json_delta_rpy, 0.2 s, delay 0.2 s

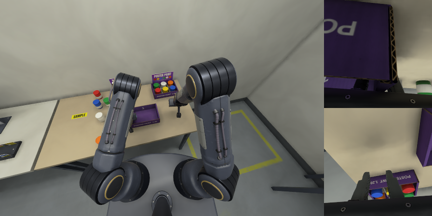R 517 -111 147, 47 3 -88, -5 100 0, 30. L 506 245 26, 65 14 -75, -20 98 1, 27. Base. Head -1 55. Camera 45 -2 788, 57 -1 -82, -2 -100 0

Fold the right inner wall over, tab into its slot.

{"left": {"position": {"x": 0.3, "y": 0.6, "z": 7.9}, "grip": 0.31}}
